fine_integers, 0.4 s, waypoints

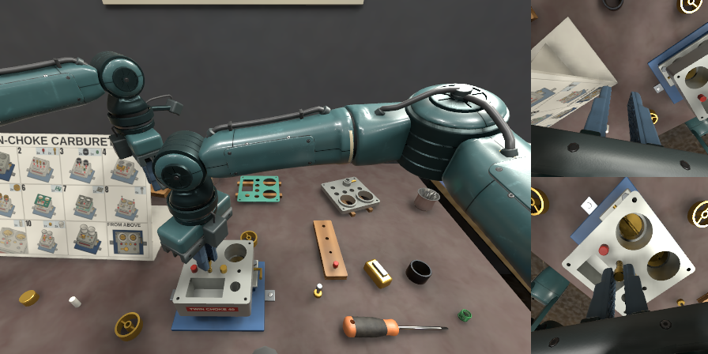R 371 104 144, 0 1 -100, 87 -50 0, 12. L 510 229 212, 0 0 -100, -77 -64 0, 22. Base. Head 0 37. Camera 116 0 519, 80 0 -60, 0 -100 0
37114,10368,14426,-27143,-15701,-84,1175,51031,22891,21241,-28461,13285,-32,2156,0,0,0,-17,6461

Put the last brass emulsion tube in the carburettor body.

37116,10363,13471,-27144,-15701,-85,876,51018,22869,21248,-28460,13286,-32,2156,-5,1,-1,-15,6462
